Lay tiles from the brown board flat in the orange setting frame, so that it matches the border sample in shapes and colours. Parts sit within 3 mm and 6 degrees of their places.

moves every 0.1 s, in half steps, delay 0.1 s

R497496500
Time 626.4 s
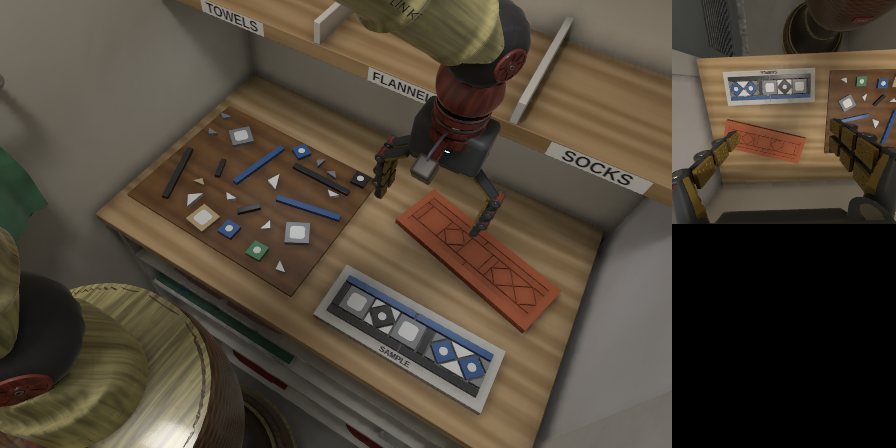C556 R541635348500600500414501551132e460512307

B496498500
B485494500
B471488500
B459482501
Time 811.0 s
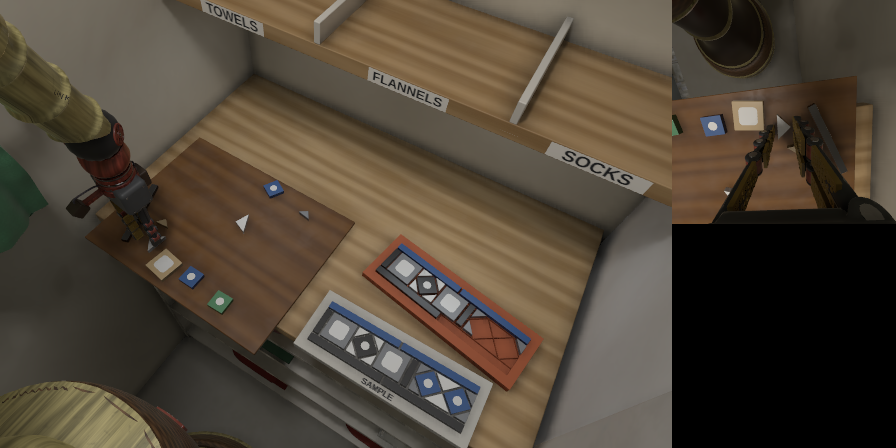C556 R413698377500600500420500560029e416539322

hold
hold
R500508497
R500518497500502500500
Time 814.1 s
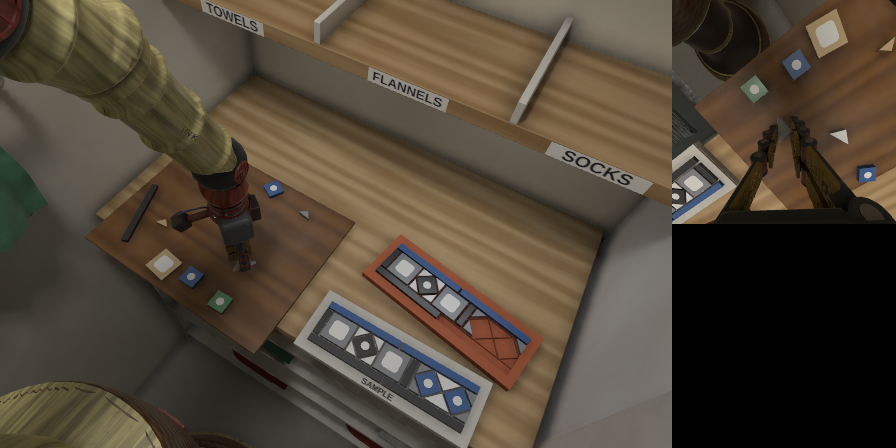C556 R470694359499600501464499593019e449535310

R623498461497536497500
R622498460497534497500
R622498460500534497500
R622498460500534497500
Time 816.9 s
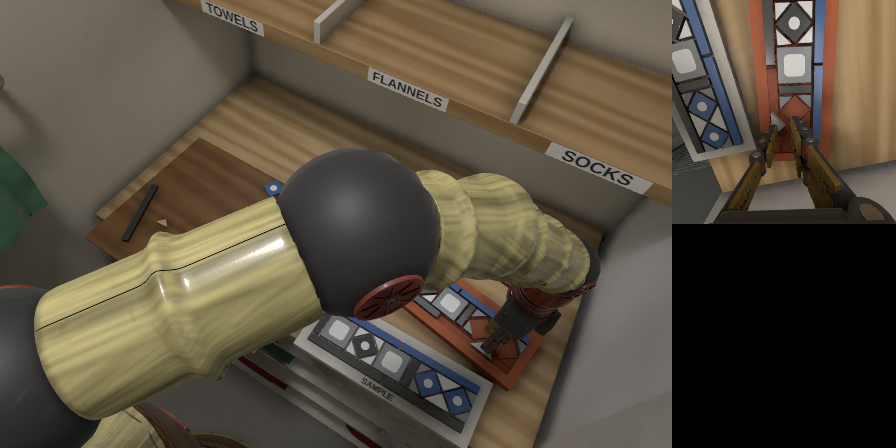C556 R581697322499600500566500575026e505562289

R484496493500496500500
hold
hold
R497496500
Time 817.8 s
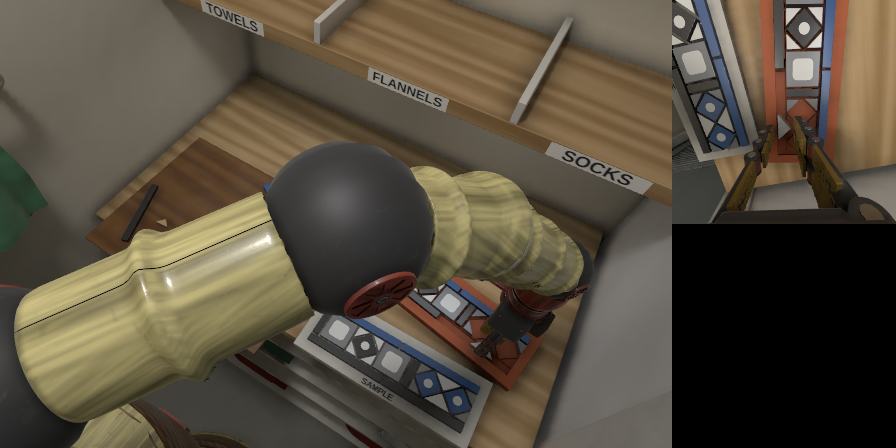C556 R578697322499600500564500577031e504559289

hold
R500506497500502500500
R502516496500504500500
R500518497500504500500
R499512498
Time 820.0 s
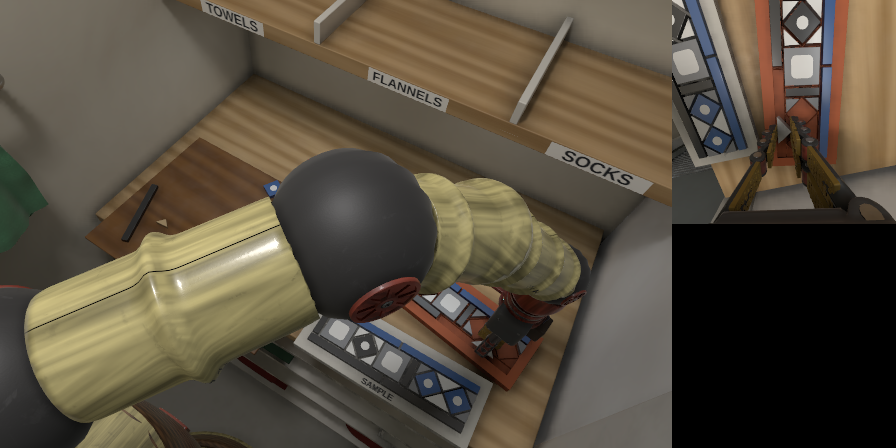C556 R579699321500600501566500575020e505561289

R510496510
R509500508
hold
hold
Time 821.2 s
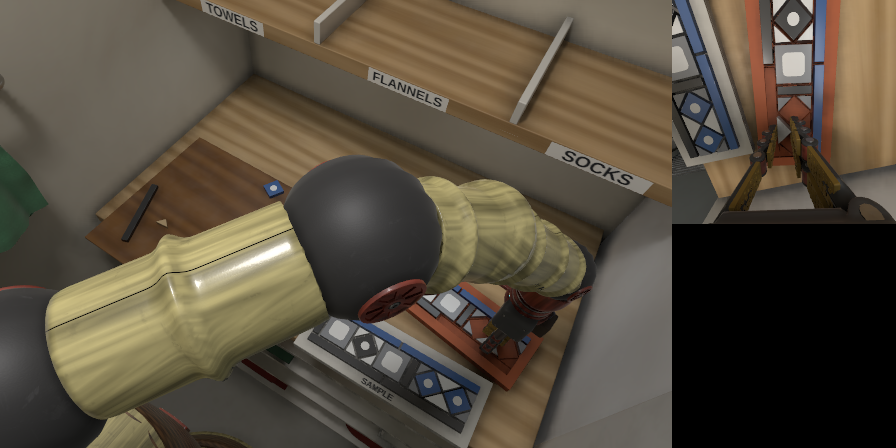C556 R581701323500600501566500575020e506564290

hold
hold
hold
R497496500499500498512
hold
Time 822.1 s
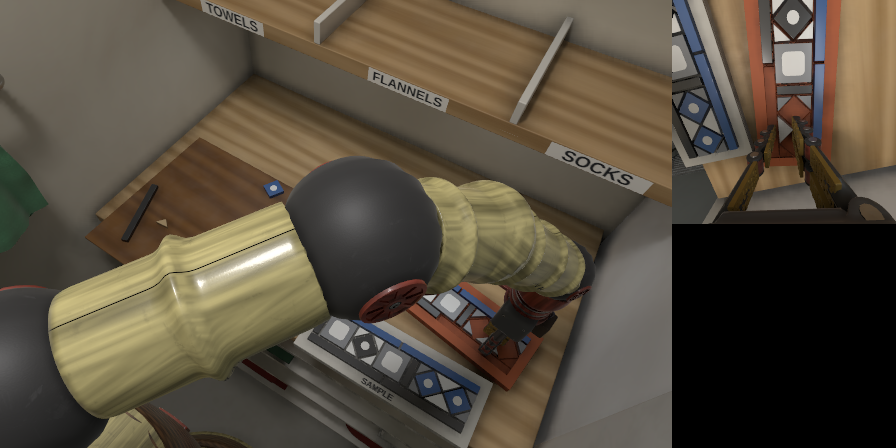C556 R581701323500600501566500575033e506564290

hold
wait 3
R497486500
R494478499
R477468503
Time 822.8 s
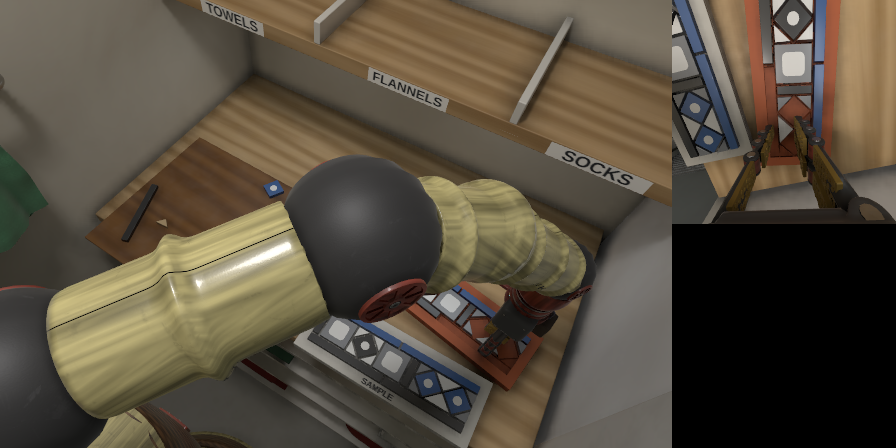C556 R581699323500600501566500575032e506563290

R454468507500500500516
R423474516500498500500
R395486524500496500500
R381494528498496501500
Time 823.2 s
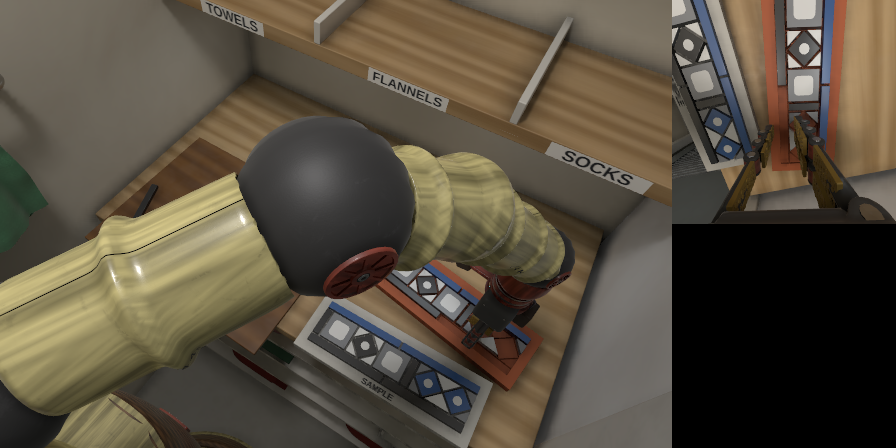C556 R570695326500600501565499576032e500556290

R375496527498496501500
R375498527498496501500
R374496526501496502500
R375496527501496502500
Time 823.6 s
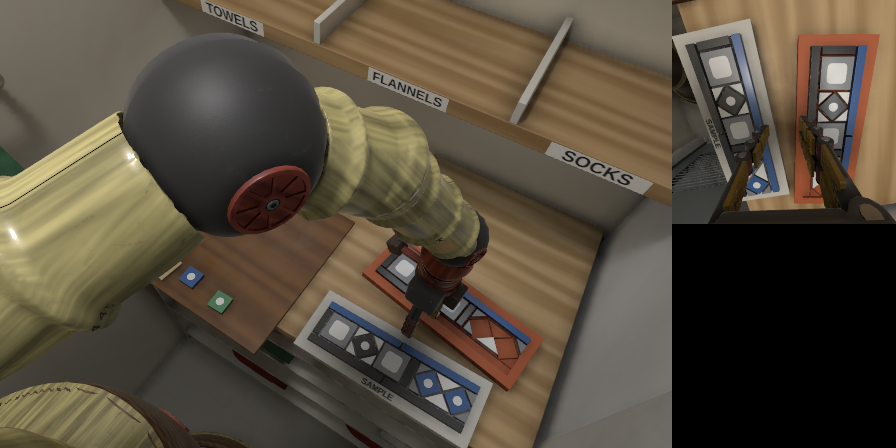C556 R540695333501600500563500578048e484544295

R377496526501496502500
R375498527500496503500
R375498527500496503500
R375498527498496501500
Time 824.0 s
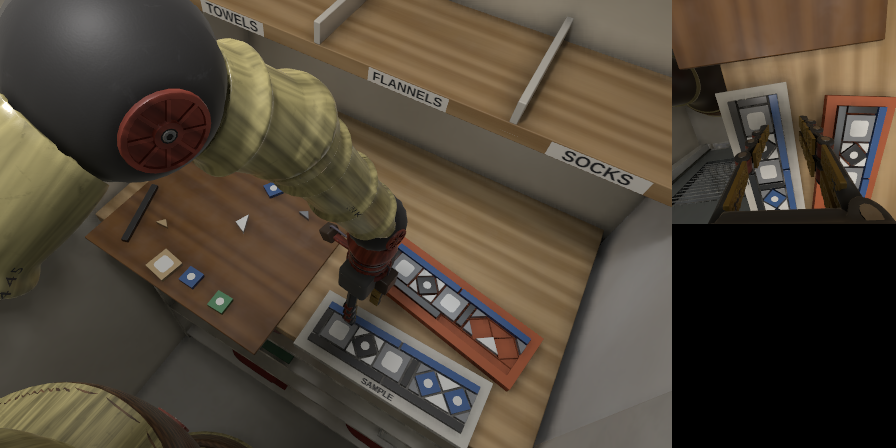C556 R514695339501600500560500580048e470538299

R375496527500496500500
R375496527501496502500
R377498526500496503500
R378498528500496503500
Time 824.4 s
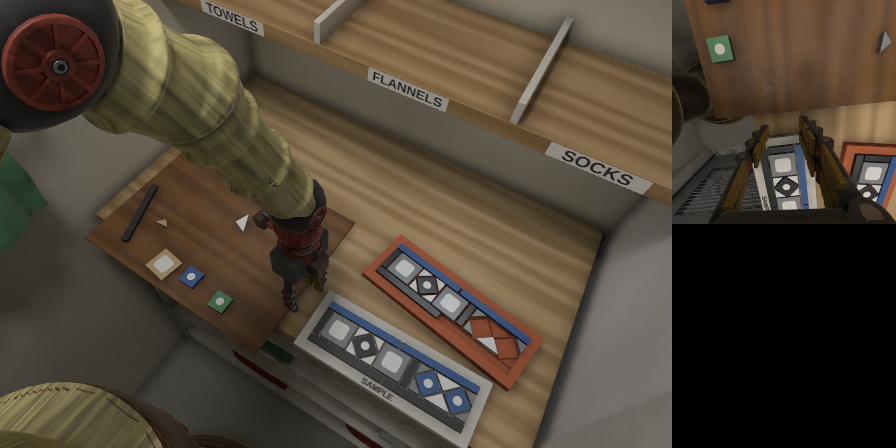C556 R488695345501600500558500582048e456534303

R379498529501496502500
R378498528503496503500
R377498526501496504500
R379500526500496503500
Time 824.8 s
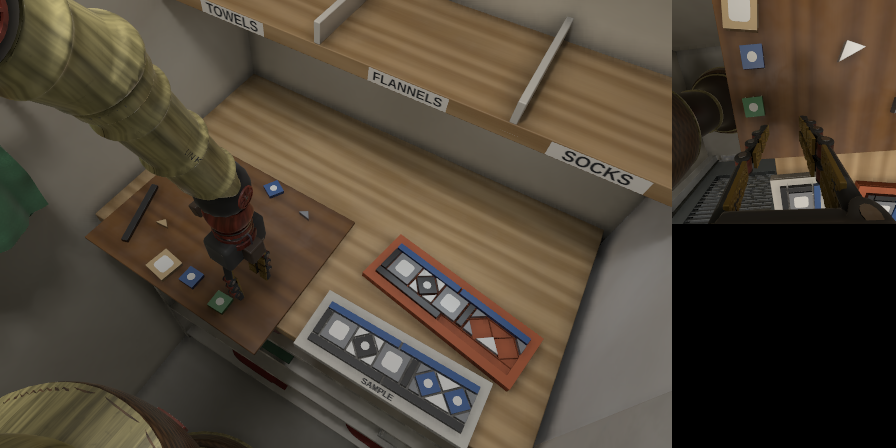C556 R461695351501600500555500583048e442532307

R387502526500496503500
R402506523
R424506518503498503500
R452508511
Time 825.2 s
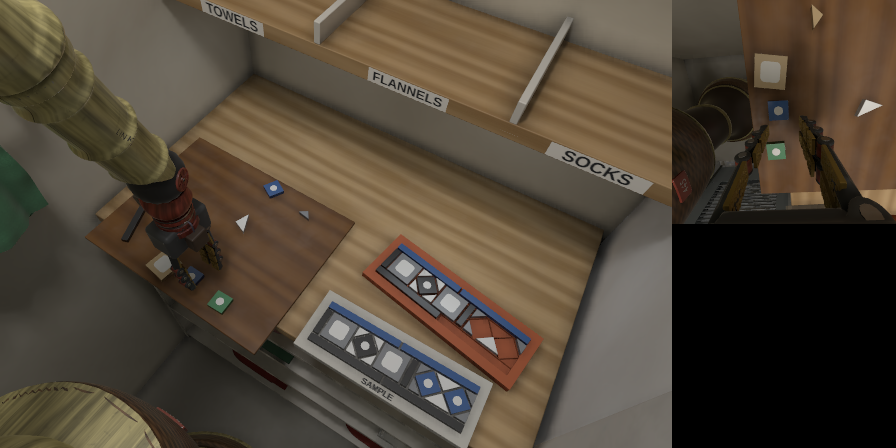C556 R440696356501600500553500585048e431532311

R475506505
R491506502500500503500
hold
R499500498
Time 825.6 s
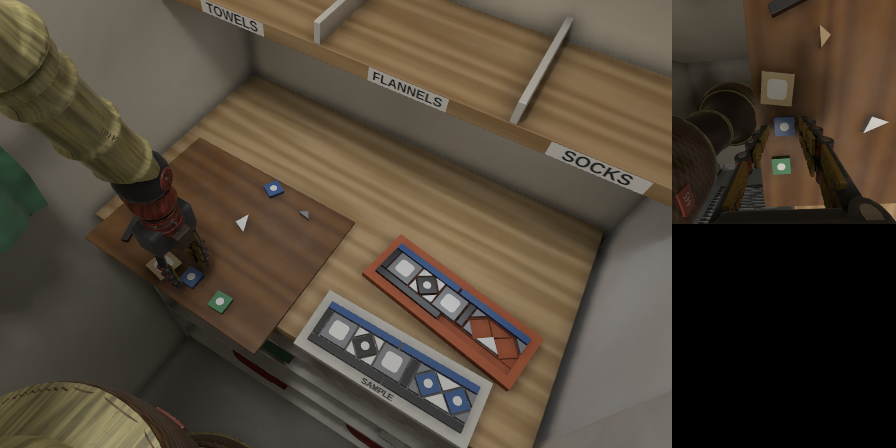C556 R437698357500600499553500585048e429534313

hold
hold
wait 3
R503498497
R505498496
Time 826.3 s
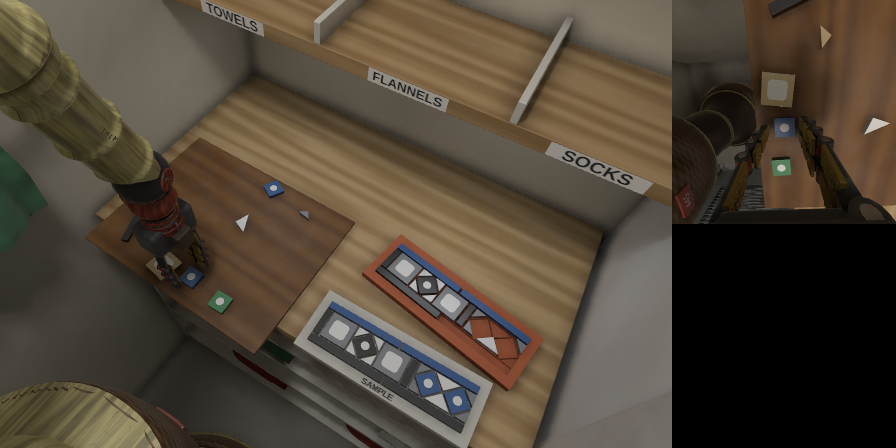C556 R436698357500600500553500585048e429534313

R505498496
hold
hold
R499506498
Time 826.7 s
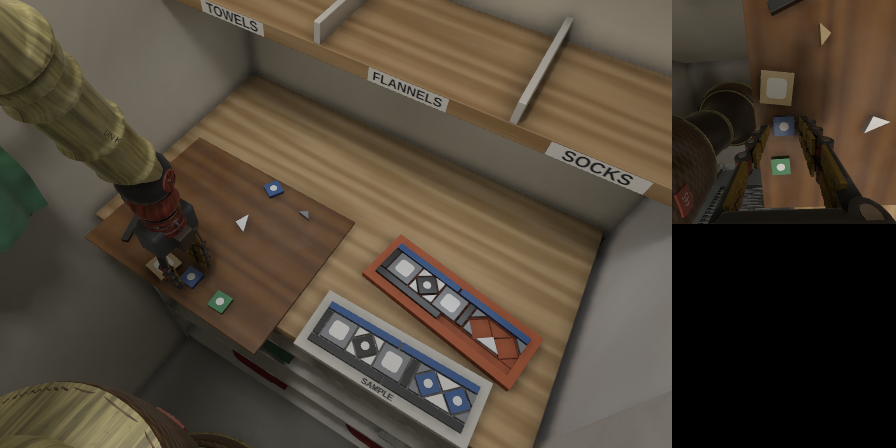C556 R437698357500600500553500585048e430534313

R500512500500498500500
R500514500
R502508499
R501504494
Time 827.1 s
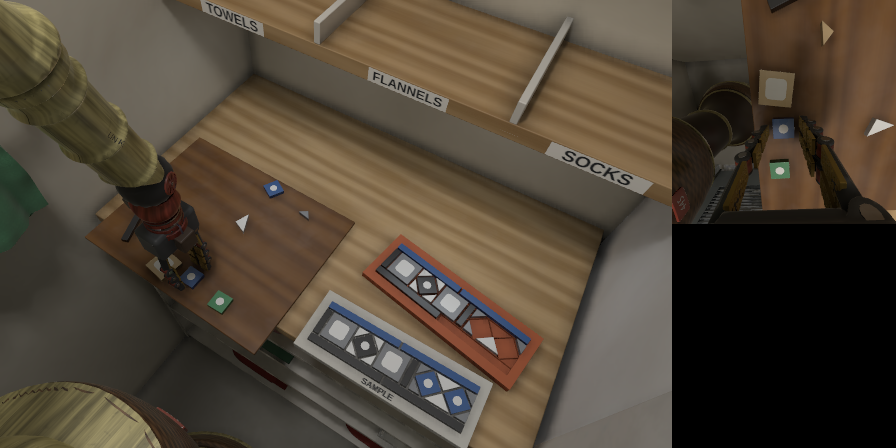C556 R437701357500600499552500585048e430536315

hold
hold
R500496500502500499484
hold
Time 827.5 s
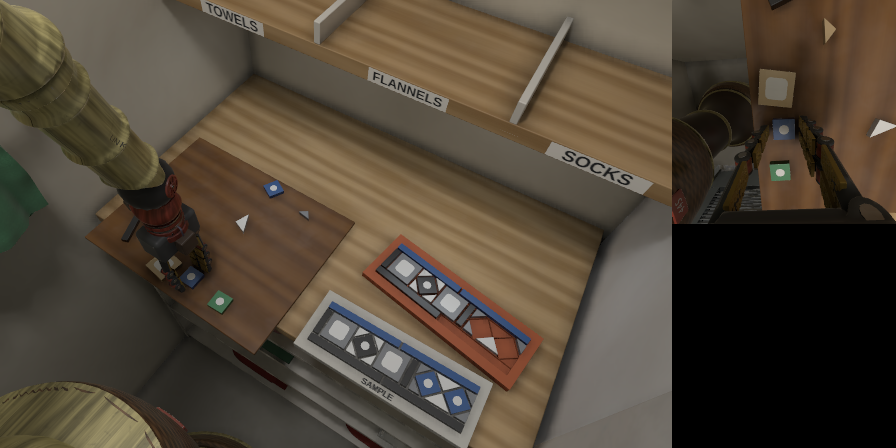C556 R437702357500600500552500585048e430536315

hold
hold
hold
hold
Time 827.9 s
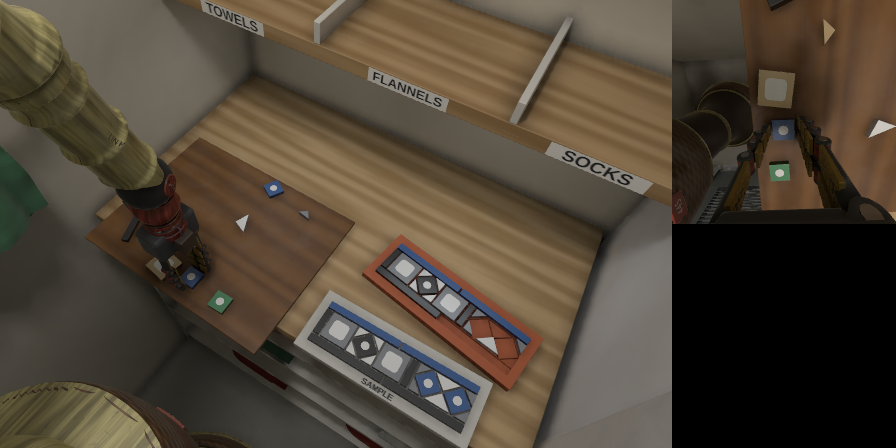C556 R437702357501600500552500585037e430536315

hold
hold
R500486497
R505476496
R521466494501498502500
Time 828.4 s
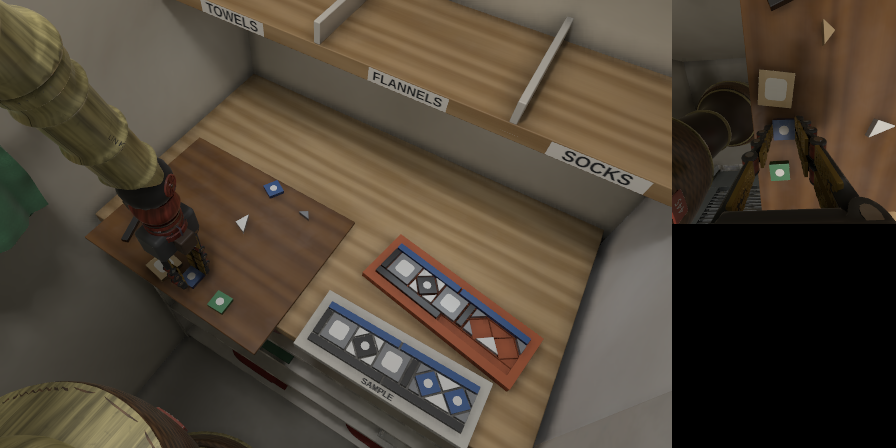C556 R437700357501600500552500585035e429535314

R545464489498494501500
R581472483500490500500
R610486480500486500500
R627494476500484500500
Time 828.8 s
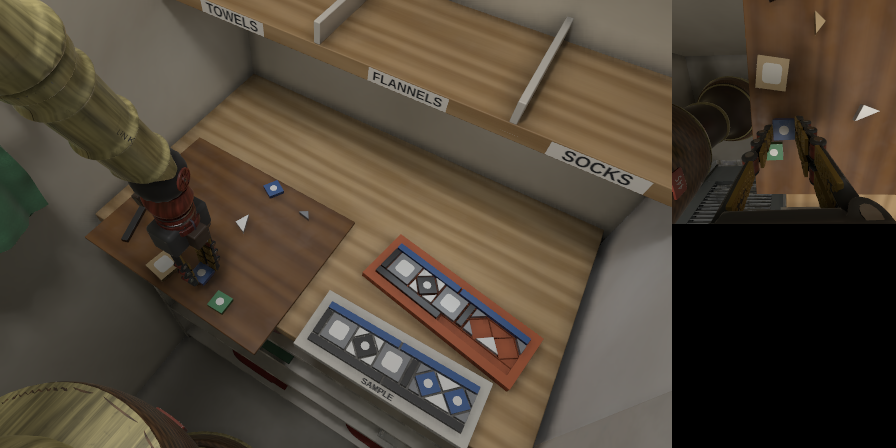C556 R450695354500600500547500588035e438532309

R632496475500484500500
R633498474499484498500
R632498472500484497500
R635498475500484497500
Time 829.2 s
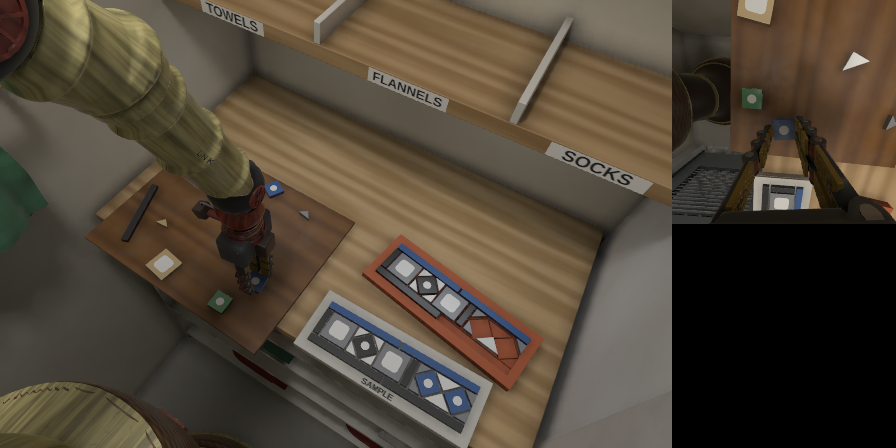C556 R478695349499600500537500593035e454534305

R633496474500484497500
R635496475499482496500
R633498474499482496500
R635498475499484498500
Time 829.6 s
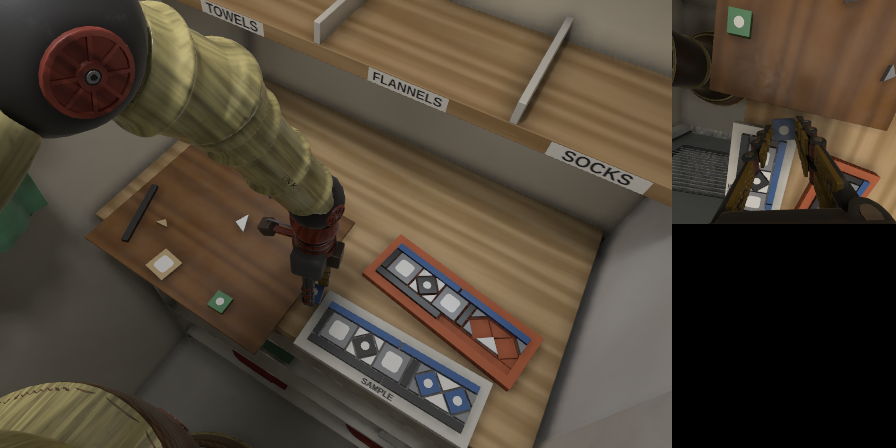C556 R506694344499600500525500597035e468538301

R635498475499484498500
R636496477500484497500
R633498476500484497500
R633496476500484497500
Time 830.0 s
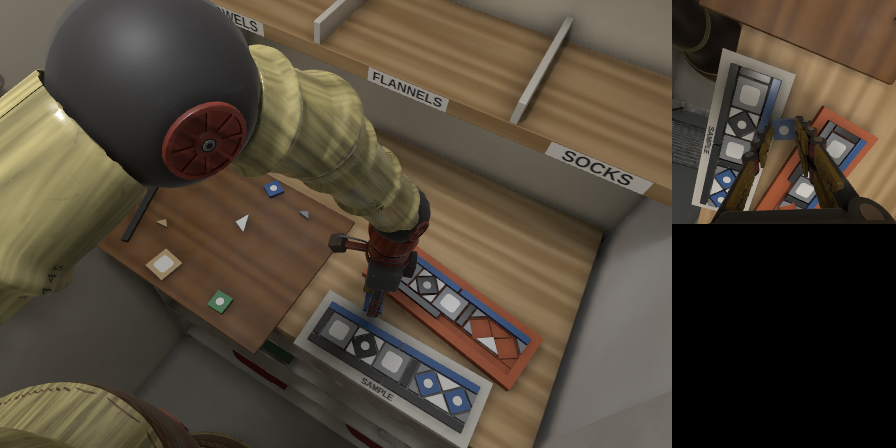C556 R535694339499600500513500599035e483545298

R632498475500482497500
R630498476500484497500
R623500477500484497500
R606502481499486496500
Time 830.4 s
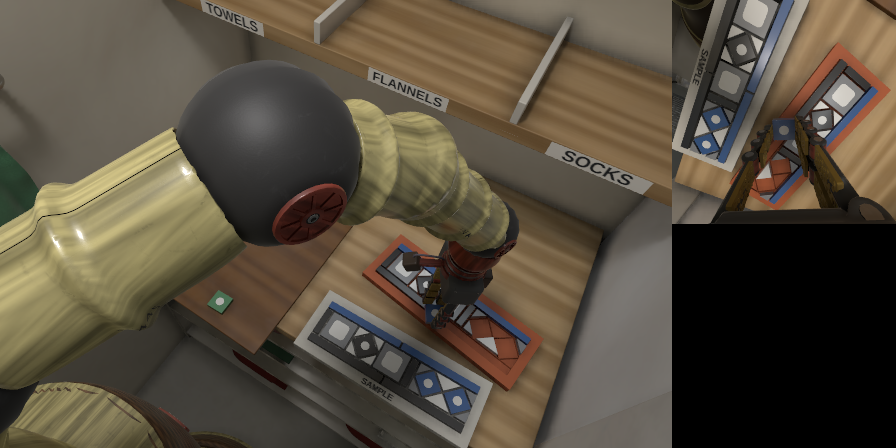C556 R563695334499600500501500600035e497555295

R583504484499490496500
R549502491500494497500
R525502495500496497500
R507500499
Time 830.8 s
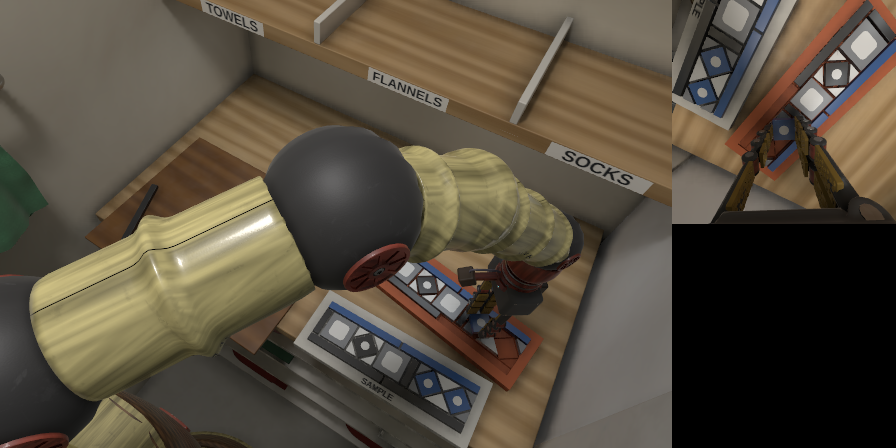C556 R579696331499600500494500600035e504562294

R500498500
R497498500
hold
hold
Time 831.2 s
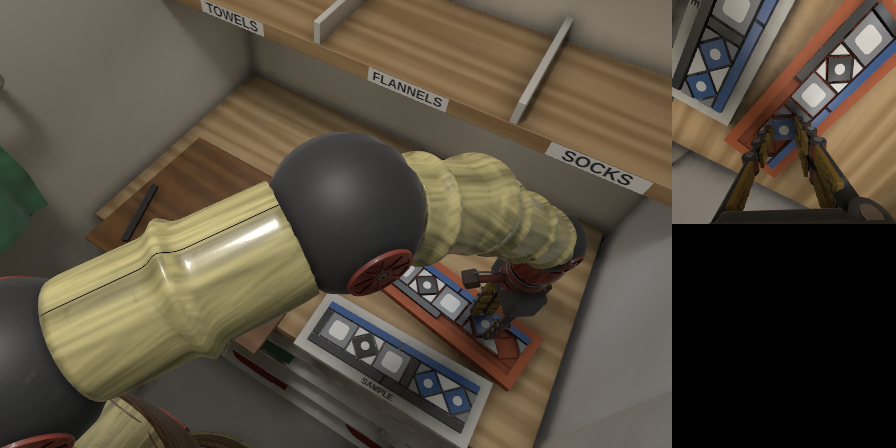C556 R579697331500600500494500600035e504563294

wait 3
R494494499
R493494501
hold
hold
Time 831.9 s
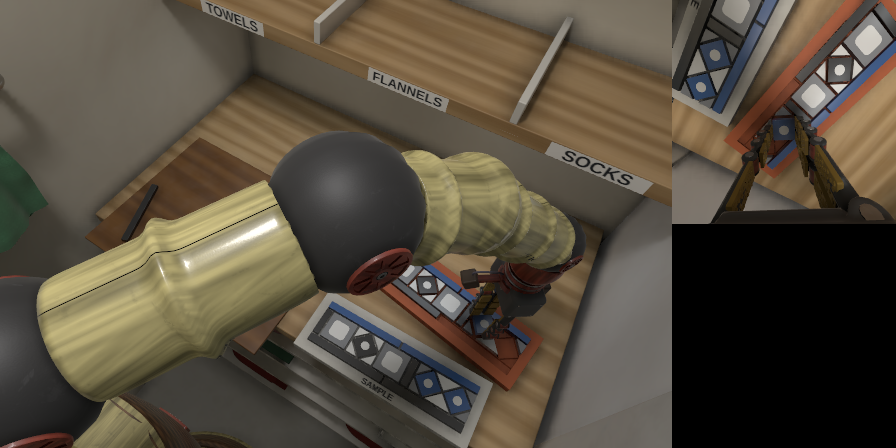C556 R579697331500600500494500600035e504562294

hold
R499504498
R500510500
R499512498
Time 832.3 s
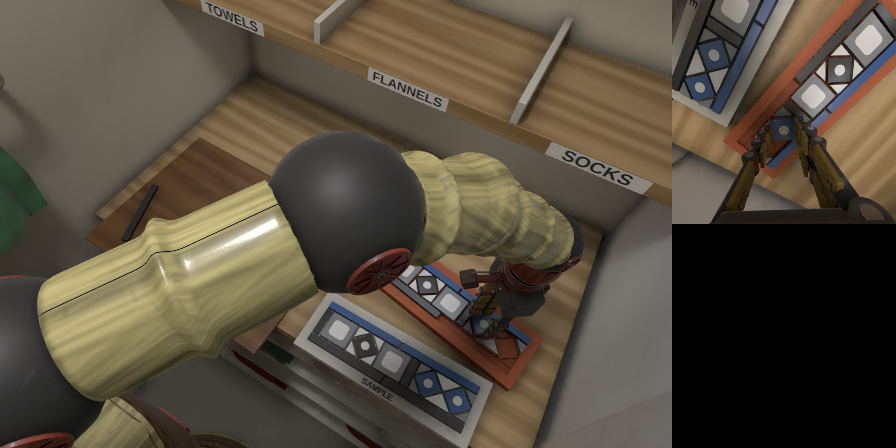C556 R579698331500600500494500600035e504564294

R497506500
R497500500
R497496500
hold
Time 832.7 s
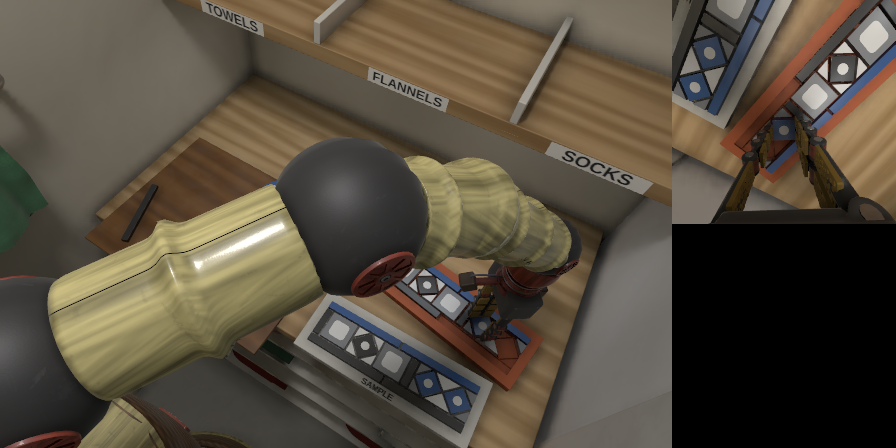C556 R579699331500600500494500600035e505564294

hold
R499496498500500500506
hold
R497496500
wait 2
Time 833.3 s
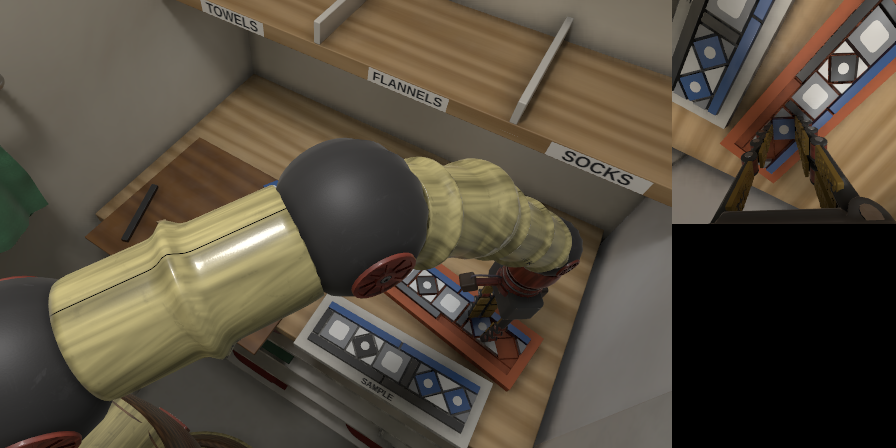C556 R579700331500600500494500600041e505564294

hold
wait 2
R497488500
R494480499
R479474506502494499500
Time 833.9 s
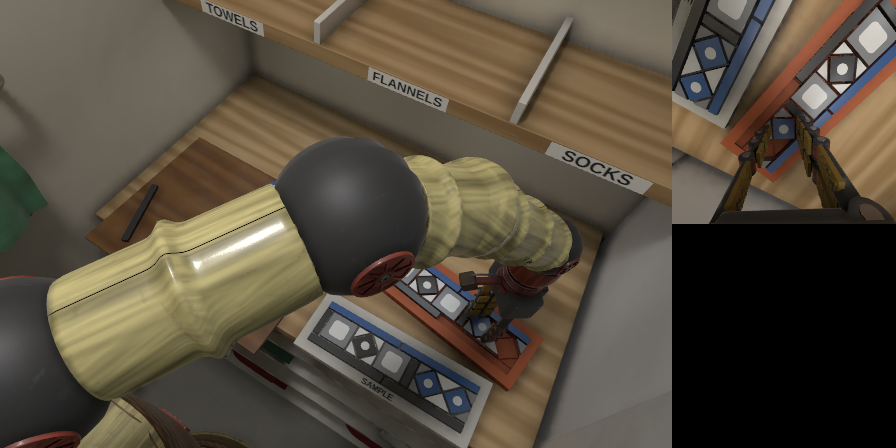C556 R579698331500600500494500600041e504563294

R457474517500488500487
R429478533500478500500
R405488544500470500500
R390496551500464500500
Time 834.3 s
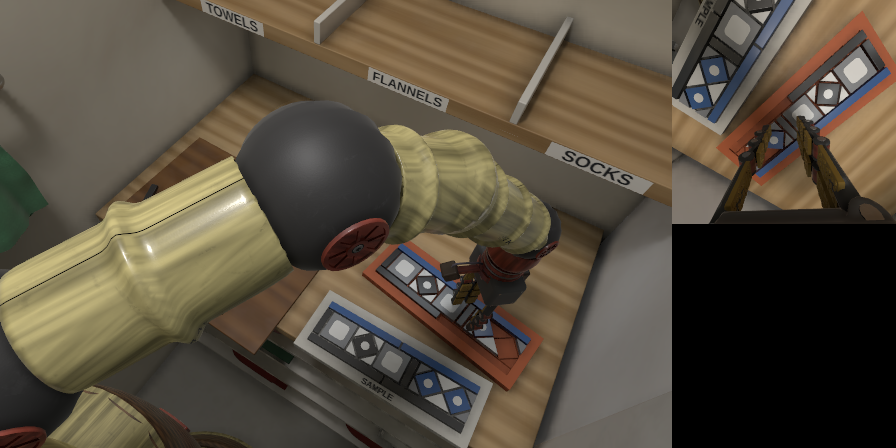C556 R566694338501600500479500598041e496555297

R385496552500462500500
R385496552500464503500
R384496551500464503500
R385496552501462502500
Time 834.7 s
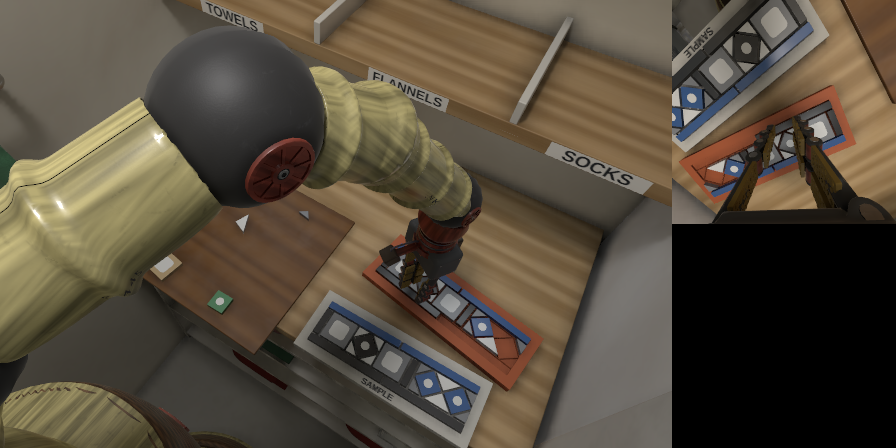C556 R542694349501600500453500588028e484549304

R385498552501462502500
R385496552501464502500
R384498554500464503500
R387496554501464502500
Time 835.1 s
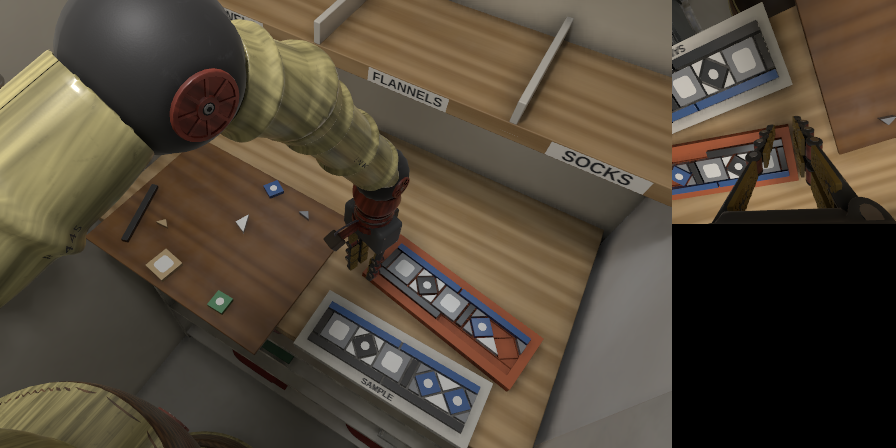C556 R517694361501600500431501572028e471544310

R387496554501462502500
R385496552501462502500
R385496552500462503500
R388498553500464503500
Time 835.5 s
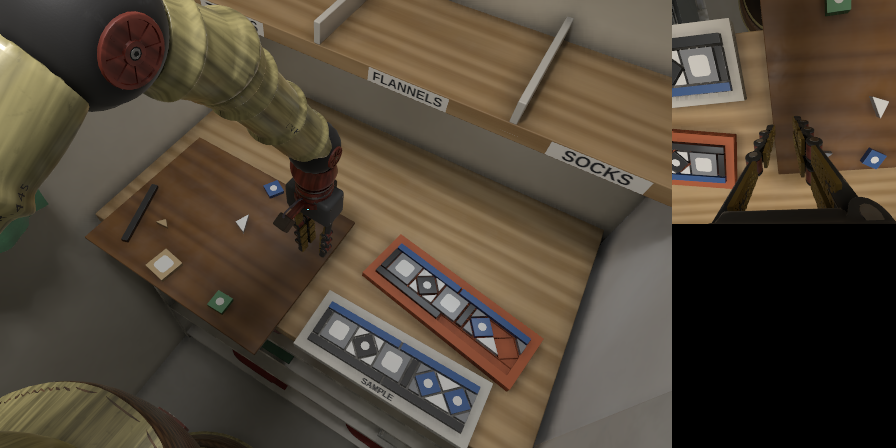C556 R493694373501600500413501550028e458542317

R389498554501464502500
R391500553501464502500
R396500549501464502500
R410504542501470502500
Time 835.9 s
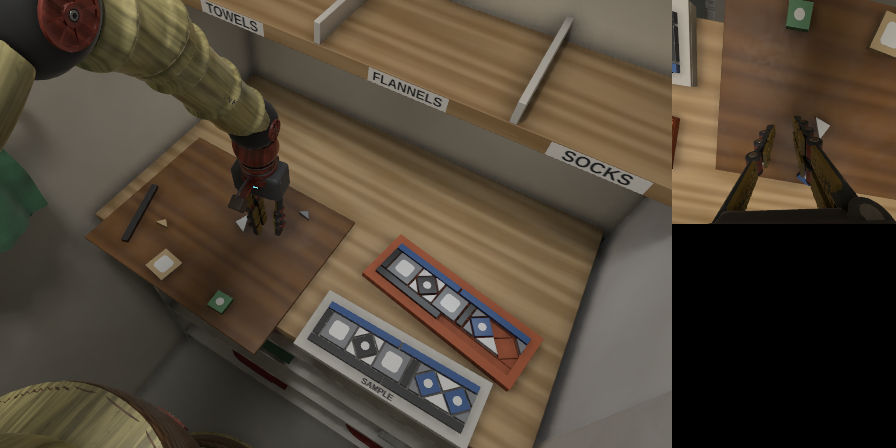C556 R469695384501600500403501525028e446543323

R430506534501476502500
R457508523501484502500
R478508511
R494506502503498503500
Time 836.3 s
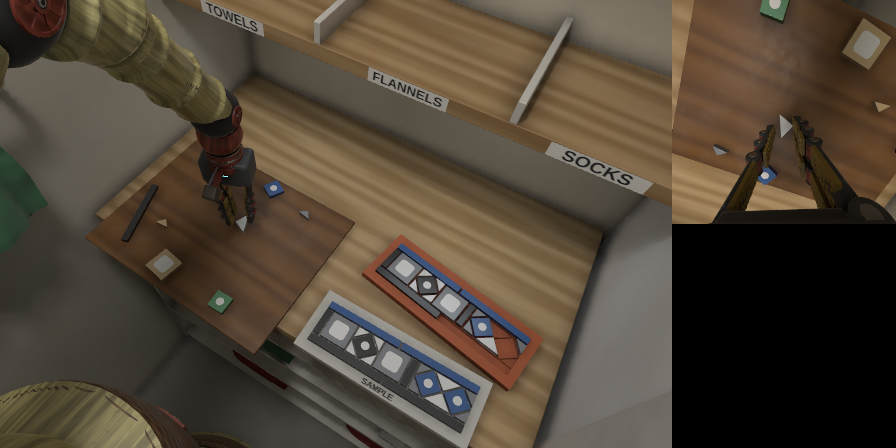C556 R458697390501600500401501513028e440545327

hold
R502498499
R500496497500500500500
hold
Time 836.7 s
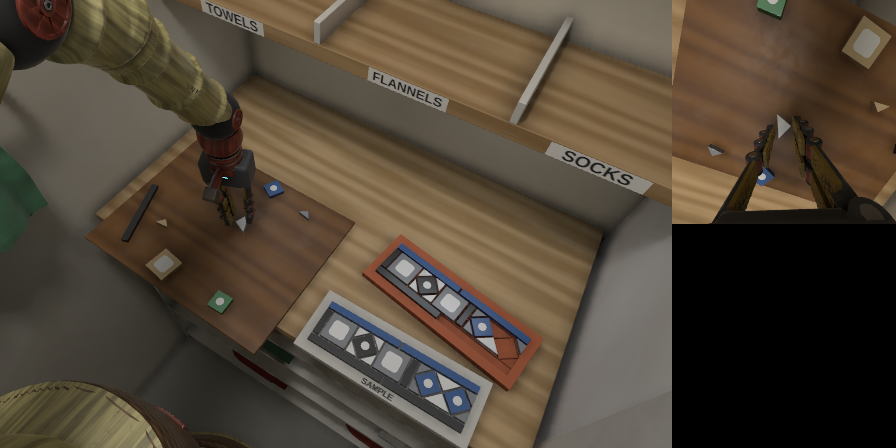C556 R458698390500600500401500513028e440545327

hold
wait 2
R503498497
R505498496
hold
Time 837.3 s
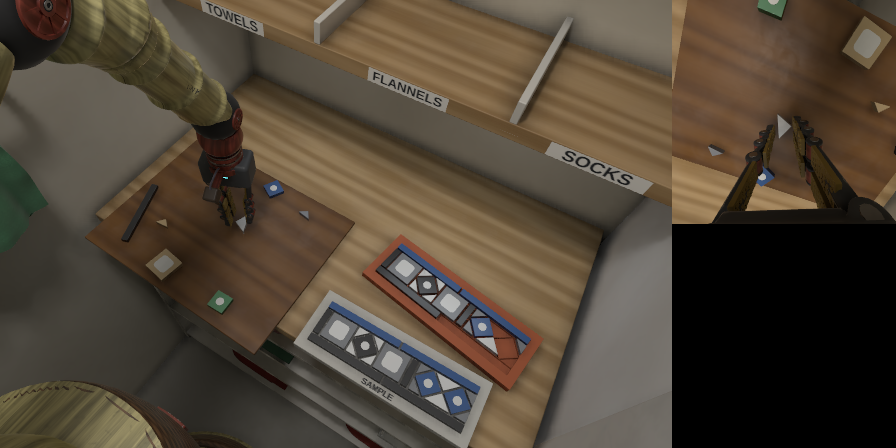C556 R459698390500600500401500513028e440545327

hold
hold
R500506497
R500514497
R500516497
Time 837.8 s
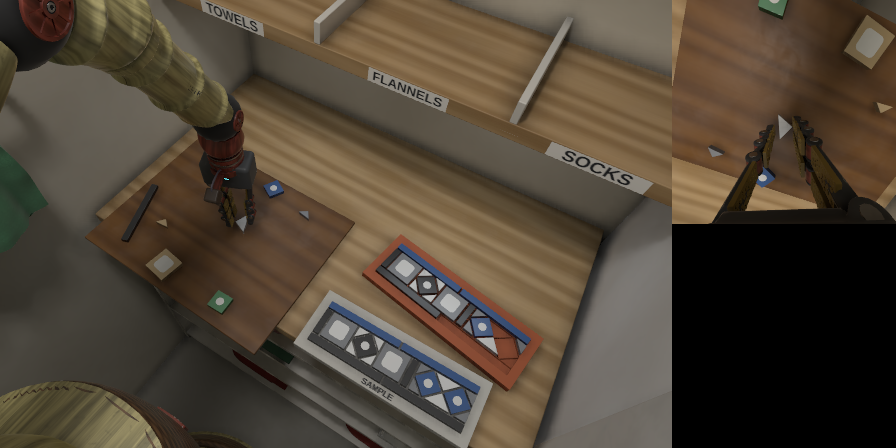C556 R459700389500600500401500513028e441546328

R500510497
R499504496
hold
hold
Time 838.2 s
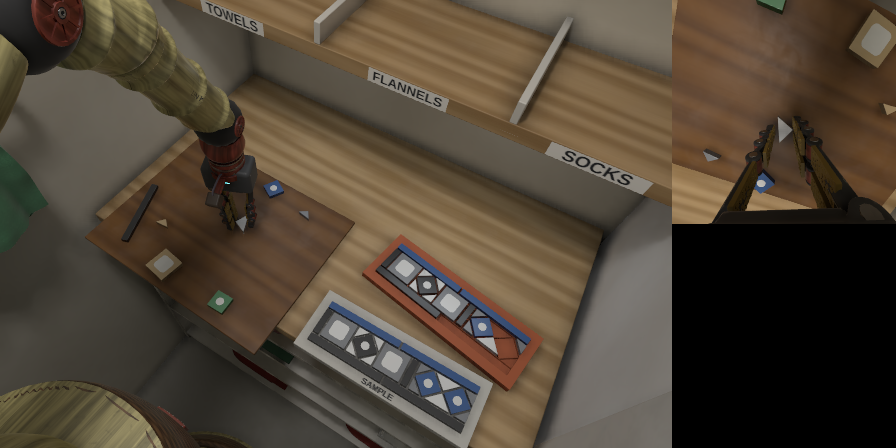C556 R459702390500600500401500513028e441548329

R500498497500500500488
hold
hold
hold
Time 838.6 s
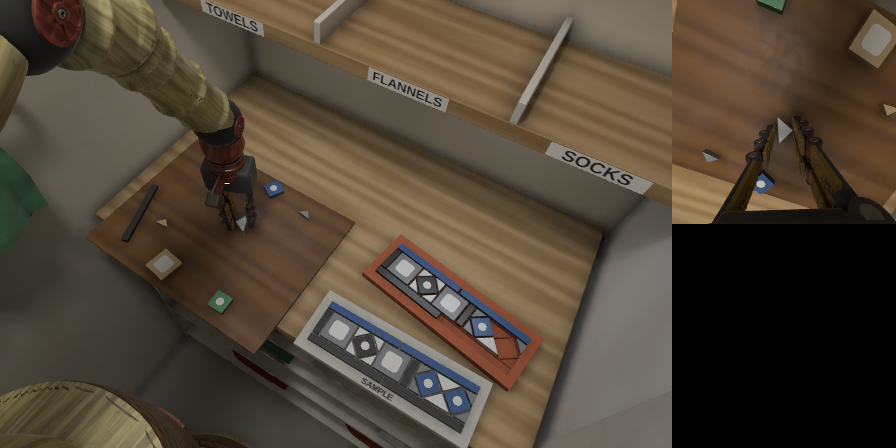C556 R458702390500600500401500513026e441548329

hold
hold
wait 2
R500484497
R505474496
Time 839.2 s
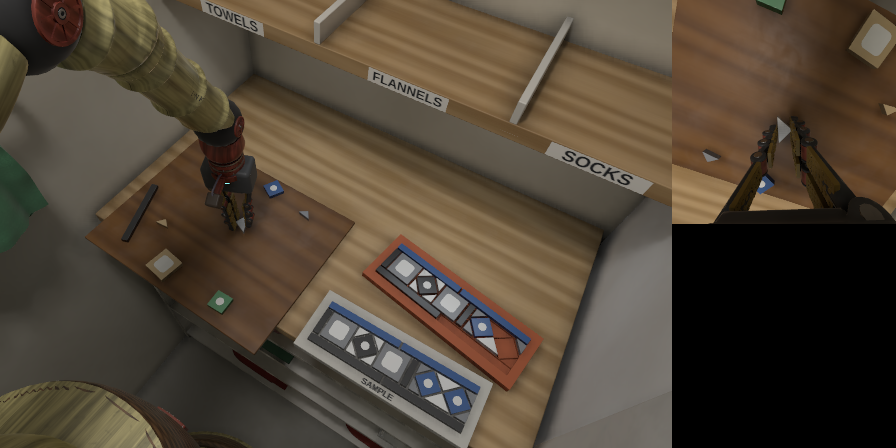C556 R458702389500600500401500513019e441547329

R520464489500496500500
R541464477500492500500
R573470466501484502500
R600484452500478500500
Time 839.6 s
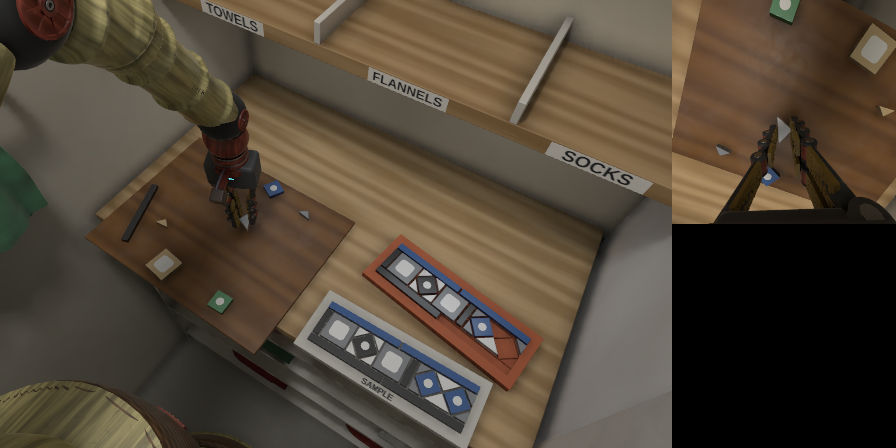C556 R464695387500600500400500509019e445543323

R615494445500476500500
R619496444500474500500
R621498442499474498500
R621496442499474498500
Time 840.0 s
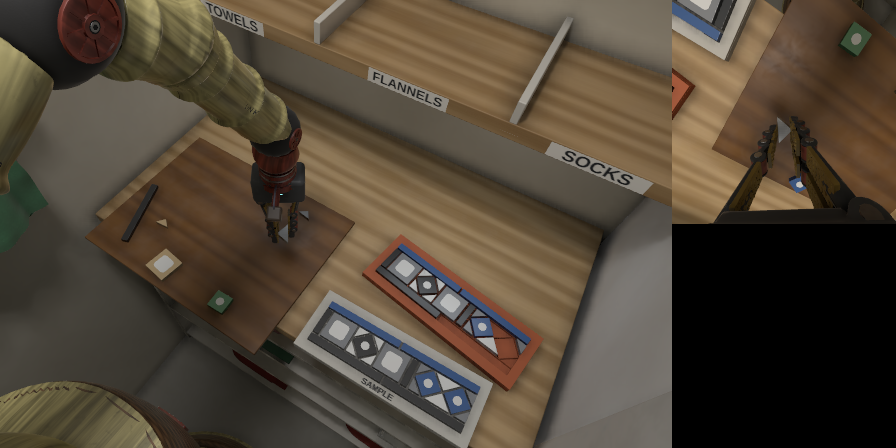C556 R489694375499600501400499490019e458543317

R620496441500474497500
R621496442500472497500
R621498442500472497500
R621498442499474498500
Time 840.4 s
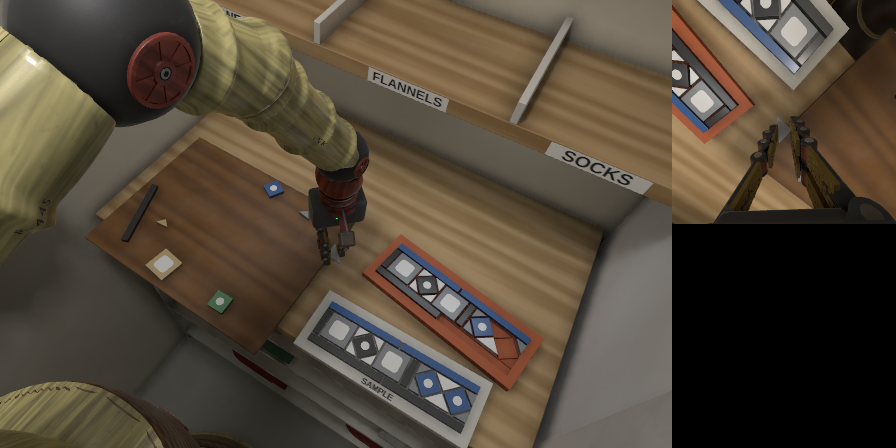C556 R515694363499600501404500471019e472545310

R621498442499474498500
R621498442500474497500
R621498442500474497500
R621496442500474497500
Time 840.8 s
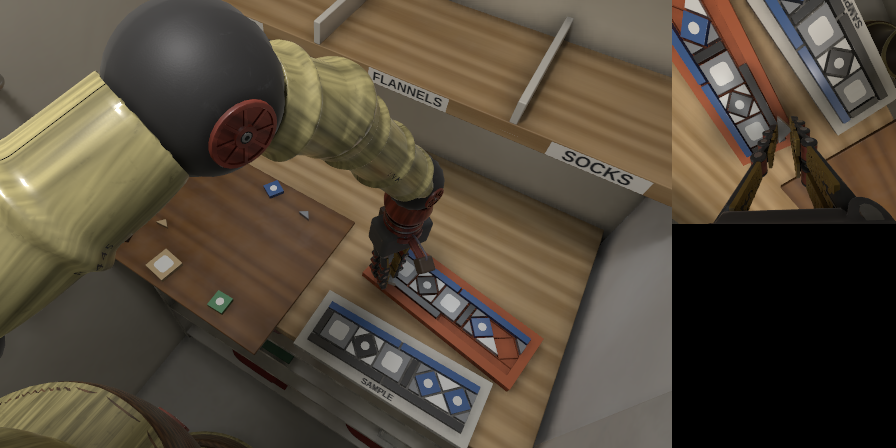C556 R541695351499600501412500453019e486550303

R622496444500472497500
R619498444499472498500
R616498446499474498500
R610500449500476497500
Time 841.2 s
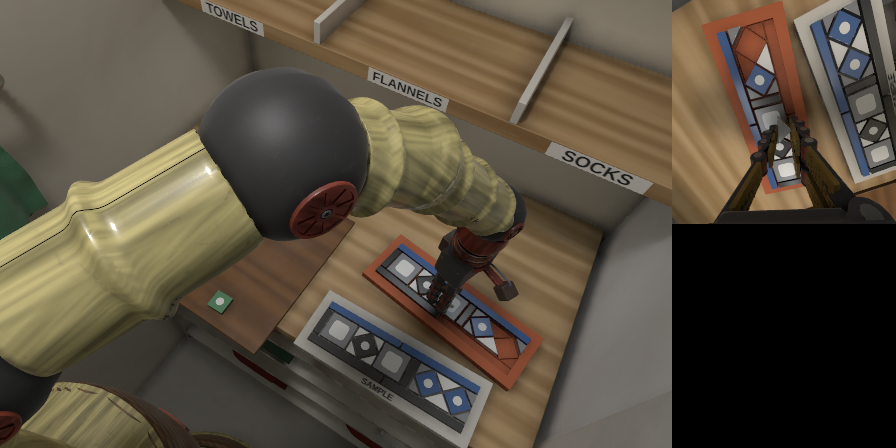C556 R567694339499600500423499436019e499558297

R595502456500480497500
R573504463499484496500
R546504478499488496500
R522504489
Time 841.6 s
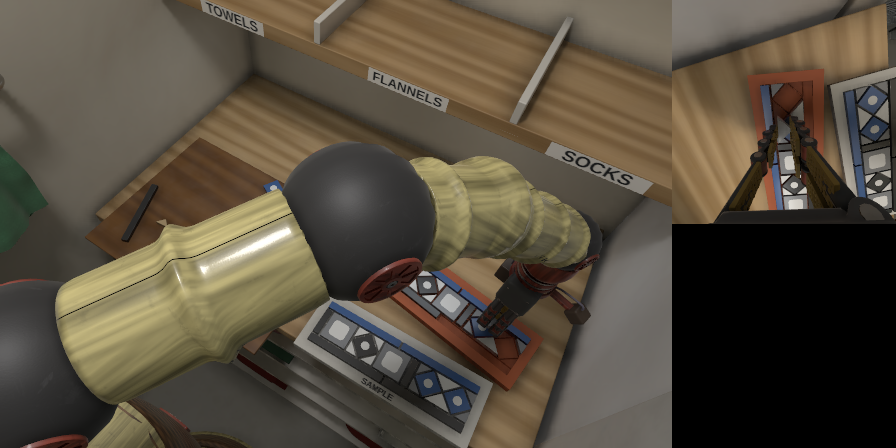C556 R586696330499600500432500426019e507567293

R507500496
R499500498
hold
hold
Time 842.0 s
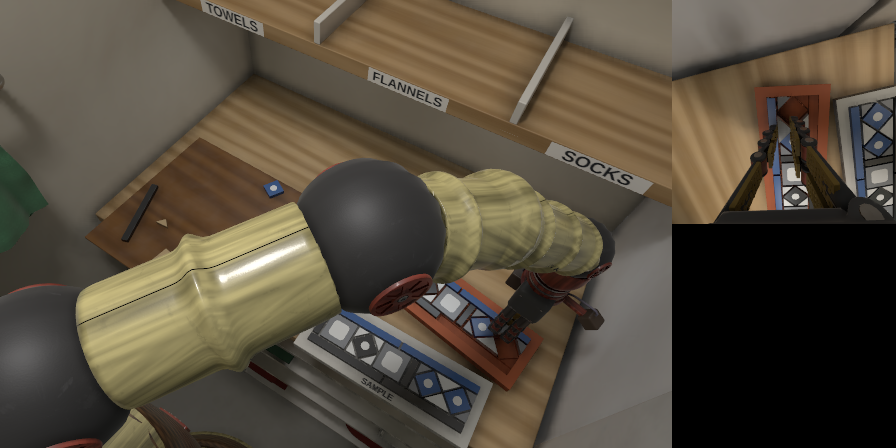C556 R588697329500600500433500425019e508568293

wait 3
R496496501
R494496502
hold
hold
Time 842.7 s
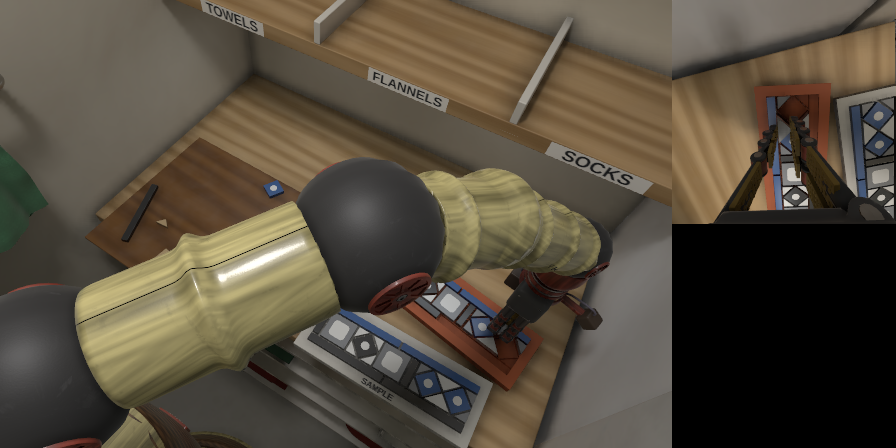C556 R587697329500600500433500425019e508567293

R496496498
hold
R497498500
R497502500500498500500
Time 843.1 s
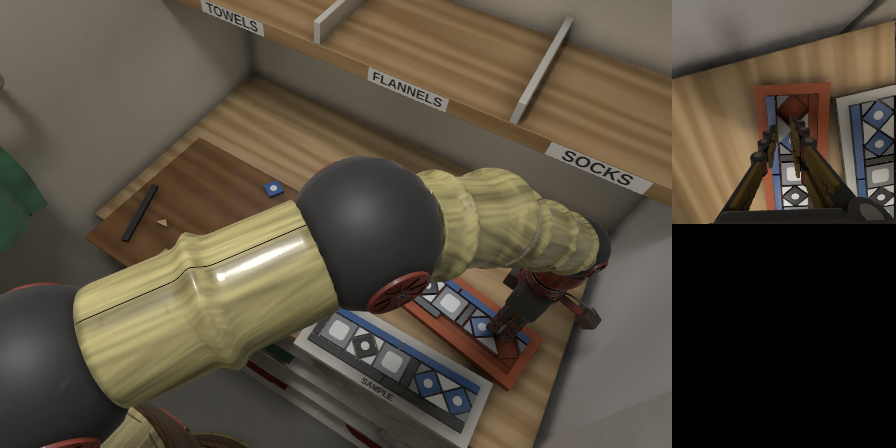C556 R587697329500600500433500425019e508567293

R496508498
R496510498
R497506500
R497500500
